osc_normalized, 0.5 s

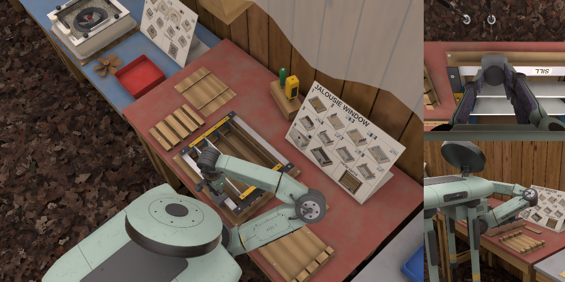R 379 184 105, 0 0 -100, 0 100 0, 35. Base. Camera 86 -420 1520, 25 47 -85, 77 -63 -12

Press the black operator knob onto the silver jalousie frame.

[0.001, 0.000, -0.048, 0.000, 0.000, 0.000, 0.54, 0.000, 0.000, 0.000]
